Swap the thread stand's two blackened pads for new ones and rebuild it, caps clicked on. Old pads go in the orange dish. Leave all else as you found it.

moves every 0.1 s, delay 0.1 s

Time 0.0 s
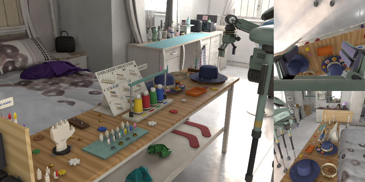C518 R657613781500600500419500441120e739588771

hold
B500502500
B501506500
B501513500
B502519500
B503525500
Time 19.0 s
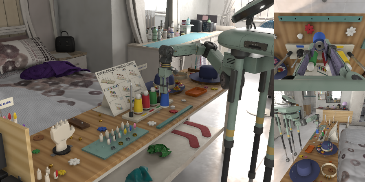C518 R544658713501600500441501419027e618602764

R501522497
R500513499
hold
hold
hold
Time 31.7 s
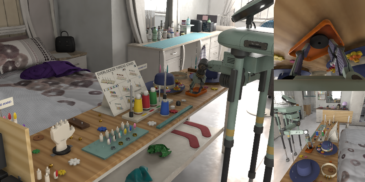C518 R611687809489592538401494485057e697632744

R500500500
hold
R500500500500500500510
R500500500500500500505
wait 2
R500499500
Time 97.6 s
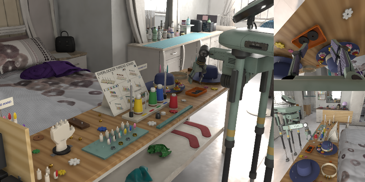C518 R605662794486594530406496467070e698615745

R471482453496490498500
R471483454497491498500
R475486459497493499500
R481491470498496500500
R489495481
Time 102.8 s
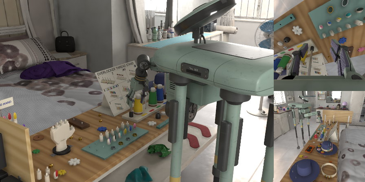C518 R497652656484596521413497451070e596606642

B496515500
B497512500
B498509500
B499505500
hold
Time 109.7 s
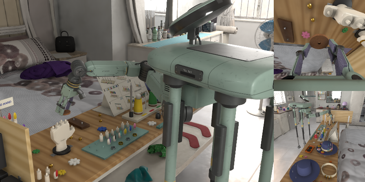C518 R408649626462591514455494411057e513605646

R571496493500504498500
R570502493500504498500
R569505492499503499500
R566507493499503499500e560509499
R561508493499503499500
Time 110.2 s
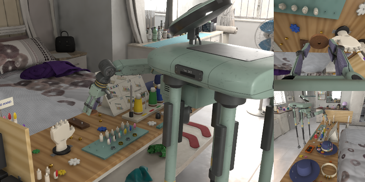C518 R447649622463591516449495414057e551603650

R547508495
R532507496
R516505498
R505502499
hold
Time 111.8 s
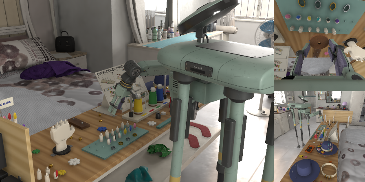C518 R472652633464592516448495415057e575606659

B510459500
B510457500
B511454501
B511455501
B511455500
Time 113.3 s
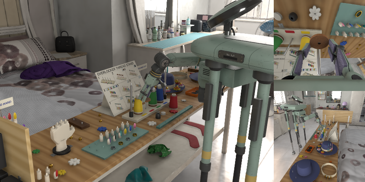C518 R512652680464592516448495415057e615606707

B502490501
hold
hold
hold
R500492504
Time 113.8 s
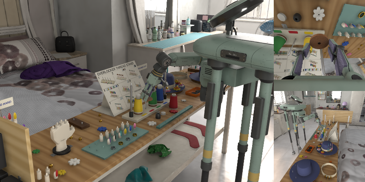C518 R514652682464592516448495415057e618606710

R500484511
R499477523500501500500
R499477535500503500500
R499481544500503500500
R499488549500503500500
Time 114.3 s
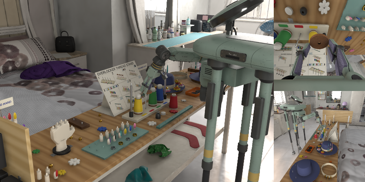C518 R514643693464592516446494416057e620605709

R498500550501504500500
R498511549501504500500
R498520546501503500500
R499524540501503500500
R499523529
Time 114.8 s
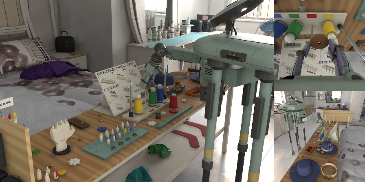C518 R513646718466592518442494419057e622609710

R500518519
R500510509
hold
hold
hold
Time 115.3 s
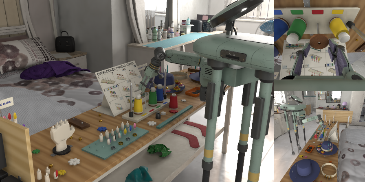C518 R513652725466592519441495420057e622614710

R500502499
R501504499
R501508500
R500512500
R500521500
R500532500
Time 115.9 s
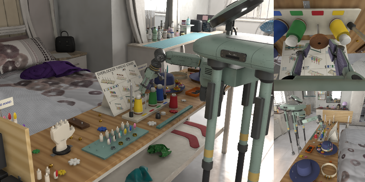C518 R513655725466592520441495420057e623615710

R500545500
R500553500
R500548500
R500538499
R500522499
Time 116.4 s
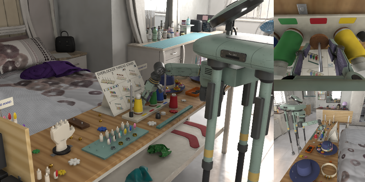C518 R513679725466592519441495420057e624627710

R500512499e500510499
hold
hold
hold
hold
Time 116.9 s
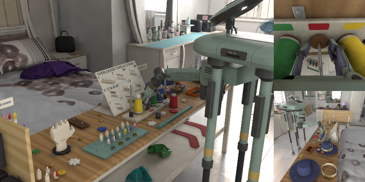C518 R513684725466592520441495420057e624630710

R500497500500500500510
R500497500500500500506
hold
hold
hold
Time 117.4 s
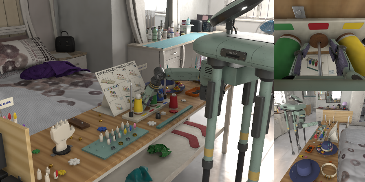C518 R513683725466592520441495420063e624629710

R500496500
R500490500
R502474498498500497500
R506461496496500494484
R513457489495499491500
R521465482494499489500
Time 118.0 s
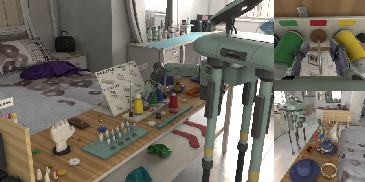C518 R514674724469594517441496420062e623623711

R527484471493500487500
R531501462492500486500
R529521458492500485500
R523531460492500486500
R517532467494500490500
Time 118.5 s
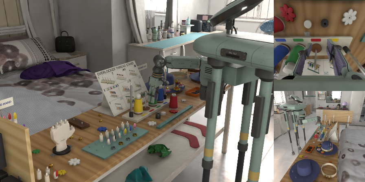C518 R527668709490599506441499420047e623613710

R512524478496500495500e499512502
R507512489498500498500
hold
R500501500
hold
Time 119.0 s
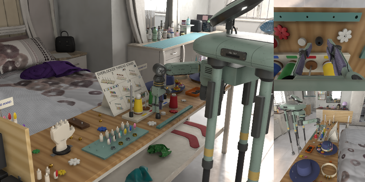C518 R532678699500600500441500420047e622617711

hold
hold
R500501500
R501502501
hold
R500501500
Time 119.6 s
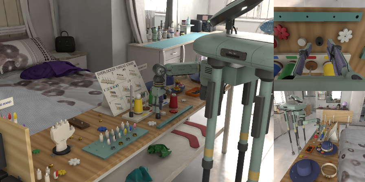C518 R532678699500600500441500420047e622617711

hold
hold
R500509500500500500496
R500517500
R500522500
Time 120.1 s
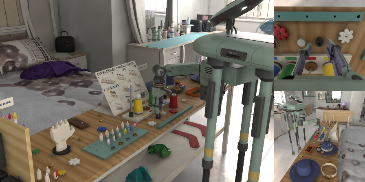C518 R532682699500600500441500420043e622619711

R500519500500500500486
R500513499
R500505500
R500501500
hold
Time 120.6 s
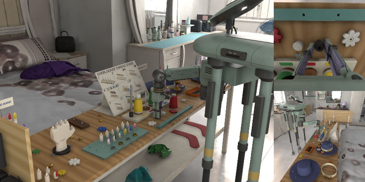C518 R532687699500600500441500420032e622621711

R500501500500500500496
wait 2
R500497500
R500491500
R499477502
R497464505
R494456511
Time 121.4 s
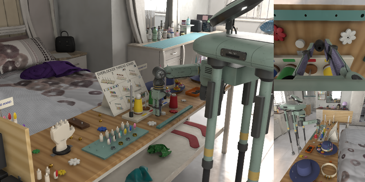C518 R532681699500600500441500420032e622619711

R490452516
R489452520
R489454524
R487460528
R482465532
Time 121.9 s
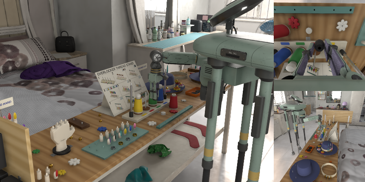C518 R527657709500600500441500420032e618608711

R475477533
R470488531
R475500523
R483507515
R493508507
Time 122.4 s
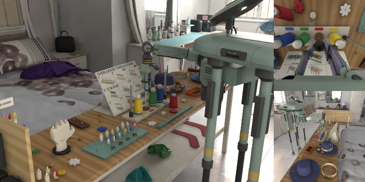C518 R514650724500600499441500420032e602604713

R498504502501500500500
hold
R500500500
hold
R500502500
R500504500
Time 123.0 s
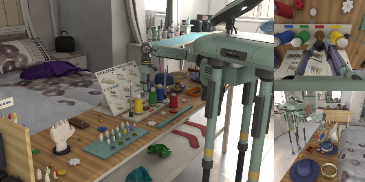C518 R514651724500600500441500420032e602604713

R500507500
R500511500
R500520500
R500530500
R500542500
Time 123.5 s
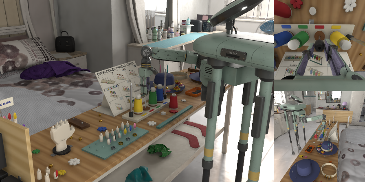C518 R514657724500600500441500420032e602607713

R500549500
R500545500
R500535500
R500521500
R500511500
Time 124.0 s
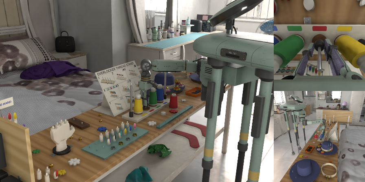C518 R514679724501600500441500420032e603617715

R500503500
hold
hold
hold
R500499500500500500510
hold
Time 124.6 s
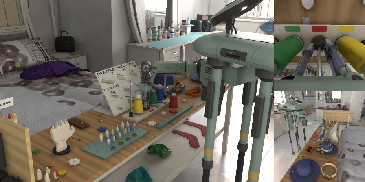C518 R514680724500600500441500420032e603619715

R500500500
hold
R500498500
R500494500
R503484499
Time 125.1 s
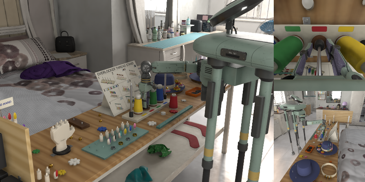C518 R514679724500600500441500420042e603618715

R508472496
R517464492
R528462488
R537465488500501500500
R543469490
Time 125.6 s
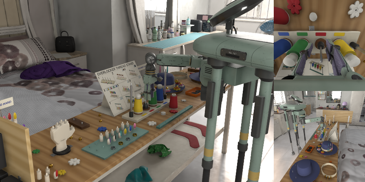C518 R522664720500600501441500420042e610611713

R544475499499501500500
R542482512499501499500
R539489525499501499500
R537496536
R536503538499501500500
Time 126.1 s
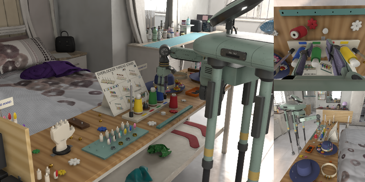C518 R545654728500600500439500421042e632608706

R538508535
R536510527
R528510517501501499500
R517507509
R507503503
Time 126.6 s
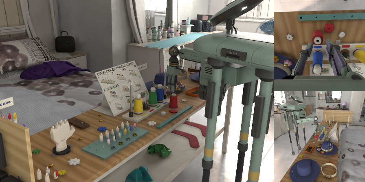C518 R560658740500600500438500422042e640611702

hold
hold
R499509500500500500497
R500517500
R500521499
R500518499500500500484
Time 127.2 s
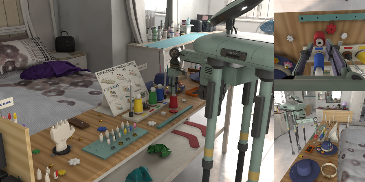C518 R561662740500600500438500422039e642613701

R500512499
R500506500
hold
hold
hold
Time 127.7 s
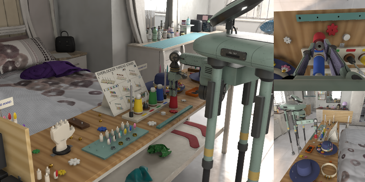C518 R561667740500600500438500422027e642616701

R500497500
R499490500
R497475500
R493460498
R487449495500499500500
R480446493
